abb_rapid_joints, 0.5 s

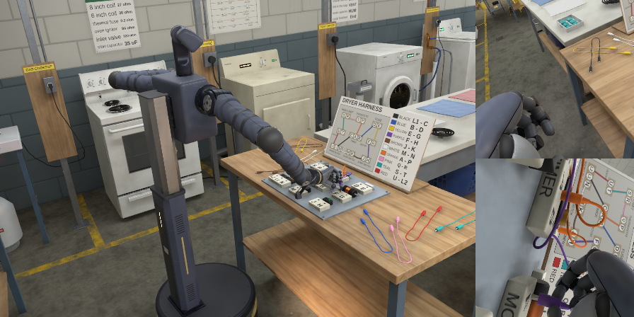R joints -12 78 -38 98 -67 -35 77, 466 -529 46, 64 -62 -45, 72 69 6, 0, tips 17 36 105, 19 55 107, 7 45 63, -10 43 56, -22 42 51. L joints 80 121 -84 123 119 -51 -12, 319 432 271, -6 -33 -94, -99 17 0, 13, tips 17 -27 106, 18 -67 108, 6 -44 74, -10 -40 66, -21 -39 60. Torso joints 817. Base. Camera -756 -1613 865, 50 78 -38, 82 -57 -8
T_ROB_R: MoveAbsJ [-11.9,78.5,-38.0,97.8,-67.4,-34.8,76.8], vmax, fine, tool0;
T_ROB_R: g_MoveTo 0.0;
T_ROB_R: Set_thumb [17.2,35.5,105.3];
T_ROB_R: Set_index [18.9,55.3,107.2];
T_ROB_R: Set_middle [6.7,45.0,63.1];
T_ROB_R: Set_ring [-9.9,43.2,55.8];
T_ROB_R: Set_little [-21.6,41.5,51.1];
T_ROB_L: MoveAbsJ [79.6,120.7,-84.2,122.6,119.4,-51.0,-11.7], vmax, fine, tool0;
T_ROB_L: g_MoveTo 13.4;
T_ROB_L: Set_thumb [17.2,-26.8,106.4];
T_ROB_L: Set_index [17.6,-66.8,108.0];
T_ROB_L: Set_middle [6.3,-43.6,74.5];
T_ROB_L: Set_ring [-10.1,-39.7,65.8];
T_ROB_L: Set_little [-21.5,-39.1,59.7];
Set_torso [817.3];
Set_base [0.0,0.0,0.0];

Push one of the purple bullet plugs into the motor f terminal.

T_ROB_R: MoveAbsJ [-12.0,77.4,-38.2,96.7,-69.2,-34.7,77.9], vmax, fine, tool0;
T_ROB_R: Set_thumb [21.3,56.9,91.8];
T_ROB_R: Set_index [23.8,34.0,91.1];
T_ROB_R: Set_middle [6.7,45.1,63.0];
T_ROB_R: Set_ring [-10.2,42.7,56.1];
T_ROB_R: Set_little [-21.1,41.3,51.8];
T_ROB_L: MoveAbsJ [79.5,120.6,-84.0,122.8,119.2,-50.9,-11.3], vmax, fine, tool0;
T_ROB_L: Set_thumb [17.2,-26.6,106.2];
T_ROB_L: Set_index [17.6,-67.0,108.0];
T_ROB_L: Set_middle [6.3,-43.7,74.2];
T_ROB_L: Set_ring [-10.2,-39.8,64.9];
T_ROB_L: Set_little [-20.7,-39.1,59.3];
